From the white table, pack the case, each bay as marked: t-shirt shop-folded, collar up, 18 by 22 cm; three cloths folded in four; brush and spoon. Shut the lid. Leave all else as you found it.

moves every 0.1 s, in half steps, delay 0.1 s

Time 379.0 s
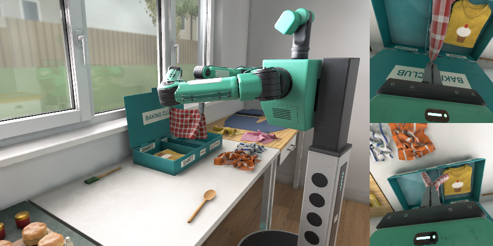C514 R528568583500600500442500419002e598521644 L484568613489599508442500419003e489533518

R504498501497500503500 L504500504499500501500
R504500504496500504500 L507504510499500504500
R506502508495500506500 L509506514499500504500
R506502508493500507500 L509506514496500504500
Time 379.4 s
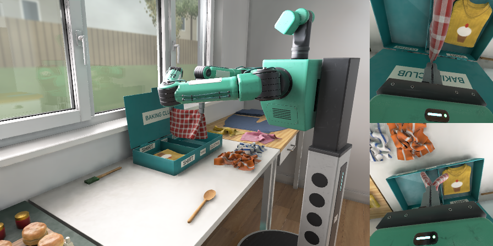C514 R528569584497600497442496419002e600523646 L485569615487599507442498419003e490533520

R506504508492500509500 L509508514496500504500
R507506510492500509500 L509508517497500506500
R508510512490500510500 L509512519498500509500
R509512517488500513500 L511516521496500507500
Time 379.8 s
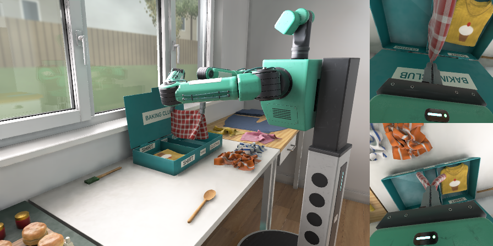C514 R529570586490599491442487419002e605527651 L486572619483598504442493419003e491533525

R509514519486500515500 L512520522496500507500
R511516521486500515500 L512522525496500507500
R511520524486502515500 L511524524497500506500
R512526525485502516500 L511526524497502506500
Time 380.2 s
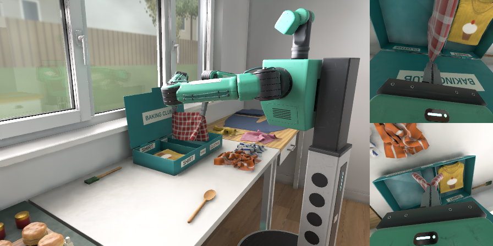C514 R530574591480596481444473422002e614534659 L488577624478598501443488419003e493535531

R511530526488502516500 L509526522497500506500
R511532526488502516500 L509526519499500507500
R512532522488500513500 L509526514499500504500
R511532518489500512500 L509526511
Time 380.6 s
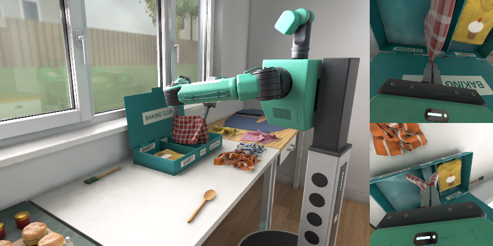C514 R532582597469591473447459426002e625544665 L489584628474597500443484419003e495538536

R509528514493500507500 L507522510499500501500
R508526512496502504500e520516508 L506520508
R506524508497500503500 L505518507
R506522505 L504516504499500501500
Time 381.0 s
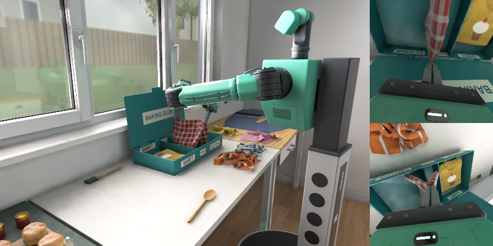C514 R533588600465588469449454427002e630548668 L490589631474597499443484419003e497540538

R504520504499500501500 L504514501e505500510
R504514504 L504510501
R504508501499500501500 L503504500
hold
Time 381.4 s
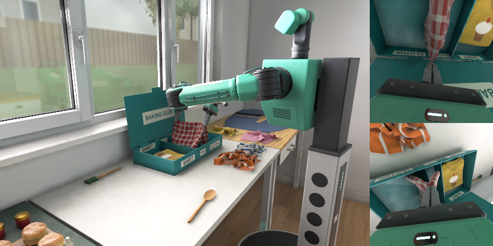C514 R534592600464588468449453428002e632551668 L491592631473596498443483420003e497540539

hold
hold
hold
R503498500 L503498500
